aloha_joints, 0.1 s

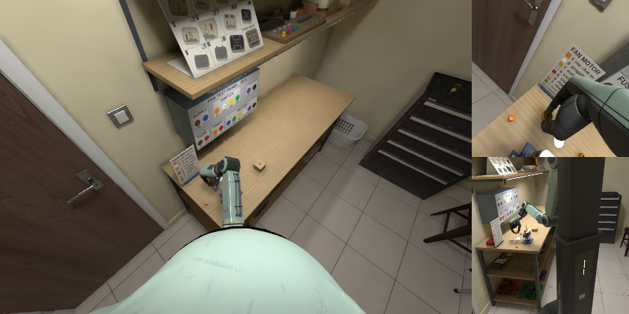R joints -9 11 92 29 -80 -52, 571 183 137, -1 -1 -100, 48 88 -1, 8, tips 20 37 148, 21 75 150, 8 55 76, -14 51 67. Torso joints 805. Base. Head 5 52. Camera 105 7 978, 61 5 -79, 9 -100 0
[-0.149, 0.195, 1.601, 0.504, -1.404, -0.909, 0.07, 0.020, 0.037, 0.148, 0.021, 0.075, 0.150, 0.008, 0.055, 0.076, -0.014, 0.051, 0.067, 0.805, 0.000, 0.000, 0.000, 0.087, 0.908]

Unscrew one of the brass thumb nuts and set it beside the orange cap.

[-0.204, 0.149, 1.514, 0.462, -1.205, -0.832, 0.00, 0.022, 0.050, 0.144, 0.023, 0.061, 0.146, 0.008, 0.054, 0.076, -0.014, 0.051, 0.067, 0.805, 0.000, 0.000, 0.000, 0.089, 0.908]
